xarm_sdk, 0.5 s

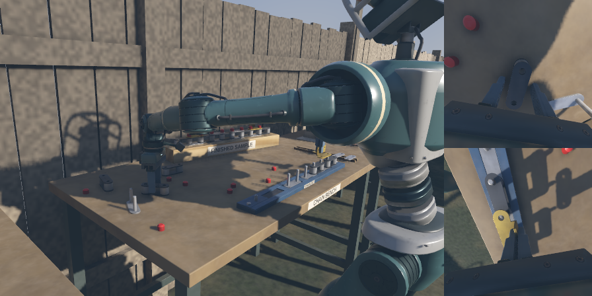R 415 -264 93, 0 -1 -100, 98 17 -1, 4. L 569 406 28, -1 -1 -100, -72 70 0, 50. Base. Camera -334 850 417, 76 -60 -25, -62 -79 3
right.set_servo_cartesian([414.6, -264.3, 93.3, -179.7, 0.3, 100.0])
right.set_gripper_position(27)
left.set_servo_cartesian([568.8, 405.6, 28.3, 179.9, -0.7, -134.2])
left.set_gripper_position(383)
base.move(0.0, 0.0, 0.0)

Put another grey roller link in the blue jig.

right.set_servo_cartesian([413.5, -264.7, 74.4, -179.6, 0.3, 100.0])
right.set_gripper_position(0)
left.set_servo_cartesian([569.0, 405.3, 20.6, 180.2, -0.4, -134.2])
left.set_gripper_position(0)
base.move(0.1, -0.2, 0.0)
